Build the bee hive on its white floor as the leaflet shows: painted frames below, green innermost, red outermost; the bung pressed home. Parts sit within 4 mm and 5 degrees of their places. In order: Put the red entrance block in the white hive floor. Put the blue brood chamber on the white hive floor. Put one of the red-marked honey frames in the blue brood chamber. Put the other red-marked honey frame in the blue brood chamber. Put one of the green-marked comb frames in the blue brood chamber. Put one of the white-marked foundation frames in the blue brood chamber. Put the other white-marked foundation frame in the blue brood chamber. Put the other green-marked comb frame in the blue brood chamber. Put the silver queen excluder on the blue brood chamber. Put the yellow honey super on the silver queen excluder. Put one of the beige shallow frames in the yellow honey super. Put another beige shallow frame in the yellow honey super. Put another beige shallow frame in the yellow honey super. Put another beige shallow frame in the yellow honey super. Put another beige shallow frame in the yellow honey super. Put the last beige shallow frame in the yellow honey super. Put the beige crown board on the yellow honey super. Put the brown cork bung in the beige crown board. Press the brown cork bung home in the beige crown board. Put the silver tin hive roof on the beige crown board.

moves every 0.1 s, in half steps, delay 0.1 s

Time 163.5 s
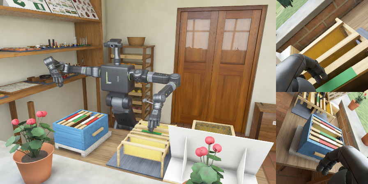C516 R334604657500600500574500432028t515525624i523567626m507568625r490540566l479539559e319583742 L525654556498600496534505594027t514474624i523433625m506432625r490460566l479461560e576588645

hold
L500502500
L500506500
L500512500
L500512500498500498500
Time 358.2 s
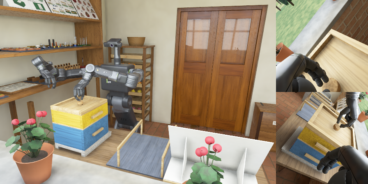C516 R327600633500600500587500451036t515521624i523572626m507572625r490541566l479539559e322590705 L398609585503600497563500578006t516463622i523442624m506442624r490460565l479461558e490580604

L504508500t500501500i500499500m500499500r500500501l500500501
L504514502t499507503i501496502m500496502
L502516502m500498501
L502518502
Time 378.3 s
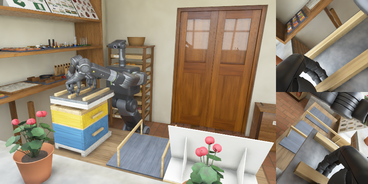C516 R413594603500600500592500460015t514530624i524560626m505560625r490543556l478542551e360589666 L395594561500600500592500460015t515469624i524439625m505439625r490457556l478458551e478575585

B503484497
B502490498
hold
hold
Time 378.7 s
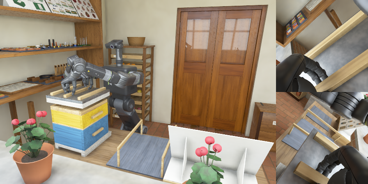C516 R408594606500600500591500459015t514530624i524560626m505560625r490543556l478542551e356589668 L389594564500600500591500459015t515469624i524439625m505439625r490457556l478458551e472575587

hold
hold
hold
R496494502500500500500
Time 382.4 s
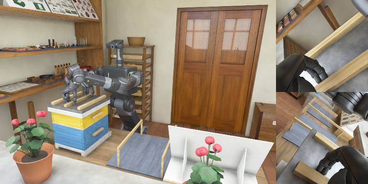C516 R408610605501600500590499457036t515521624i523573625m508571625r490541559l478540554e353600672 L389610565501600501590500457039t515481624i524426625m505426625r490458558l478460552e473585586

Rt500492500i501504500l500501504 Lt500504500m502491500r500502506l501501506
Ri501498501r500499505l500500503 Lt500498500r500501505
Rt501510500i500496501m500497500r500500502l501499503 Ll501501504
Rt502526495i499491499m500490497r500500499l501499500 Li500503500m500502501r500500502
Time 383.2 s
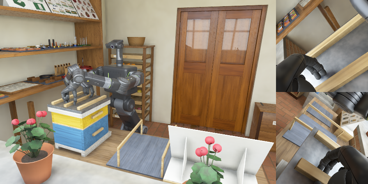C516 R408610606501600501590499457030t515527623i524572625m506572624r490540565l478539559e353600672 L388610566501600501590500456044t516482624i524423625m506423625r490460566l479461560e473585586

Rt499484502m500504501l500500501 Lt503460486i498519496m499518494r500500497l500500497
Rt500489501i500501500 Lt505456480i498523493m499522492l501500497
Ri500499500 Lt499515503i501492502m501493503r500500501l500500501
Rt500496500 Lt499521503i501489502m501490504l500500502
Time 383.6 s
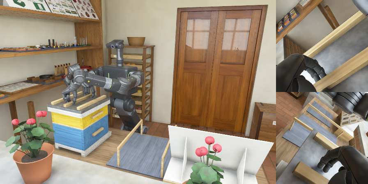C516 R409610605501600501590500457047t515514625i524576625m506575625r490540566l478539560e354600672 L389611565501600502590500457017t516466622i523433624m505433622r490460564l479461557e473585586

Rt500498500 L499502506t498523503i501488502m501488504
R496502502t500499500m500499500 L500502504t499517501i501491501m501494501r500500501l500500501
R498496502t500501500 L502496502t499507500
R498482502t500502500 L500482502t500496500m500496501
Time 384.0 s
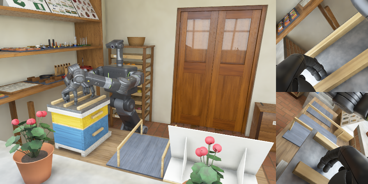C516 R408610605501600501590500457047t515513625i524575625m506575625r490540566l478539560e354600672 L389610565501600502590500457051t514489625i524421626m507424625r490460566l478461559e473585586

R498464504t500503500 L500466502t501492500i500501500
R499448506t500504500l501500500 L504448504498500500500i500504500m500501500
R495440513t500504500 L513438505m500503500
R481438526 L533436504i499503500e516464496
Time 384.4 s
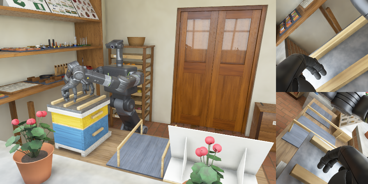C516 R408602606501600501590499457043t515517625i524575625m506575625r490540566l479539560e354595671 L390602565502600501590499457043t515482625i524424626m507423626r490460566l478461559e472580586

R464434542 L555434502
R454436555 L572438500
R452438558 L575440502
R457448551 L566448501
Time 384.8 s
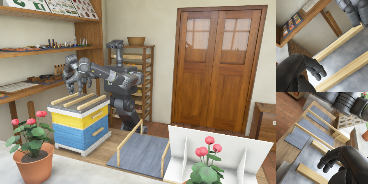C516 R400590615501600501590499457041t515518625i524575625m506575625r490540566l479539560e349590675 L402590565501600501590499457041t515482625i523425626m507425626r490460566l478461559e482576584

R468462538e481480524 L549460503
R482480522e489486513 L526478501
Re496492504
R498498504
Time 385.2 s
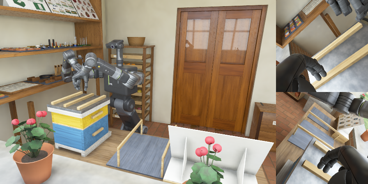C516 R395585620501600501590499457041t515518625i524575625m506575625r490540566l479539560e346587679 L408585565501600501590499457041t515482625i523425626m507425626r490460566l478461559e486574583

hold
L500498504
hold
hold
L501496506
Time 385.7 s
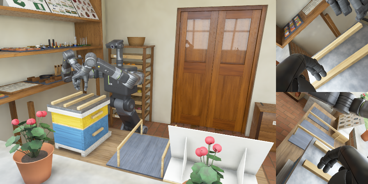C516 R395585620501600501590499457041t515518625i524575625m506575625r490540566l479539560e346587679 L408585565501600501590499457041t515482625i523425626m507425626r490460566l478461559e486574583

hold
hold
hold
hold
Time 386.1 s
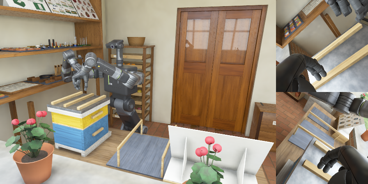C516 R395585620501600501590499457041t515518625i524575625m506575625r490540566l479539560e346587679 L408585565501600501590499457041t515482625i523425626m507425626r490460566l478461559e486574583

hold
hold
hold
hold
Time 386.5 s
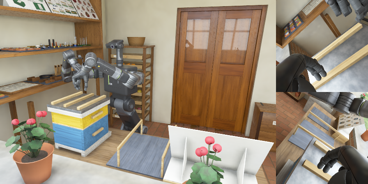C516 R395585620501600501590499457041t515518625i524575625m506575625r490540566l479539560e346587679 L408585565501600501590499457041t515482625i523425626m507425626r490460566l478461559e486574583

hold
hold
hold
hold
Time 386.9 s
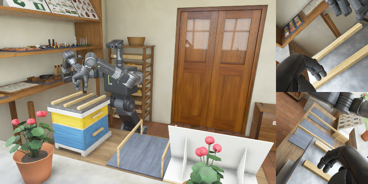C516 R395585620501600501590499457041t515518625i524575625m506575625r490540566l479539560e346587679 L408585565501600501590499457041t515482625i523425626m507425626r490460566l478461559e486574583

done
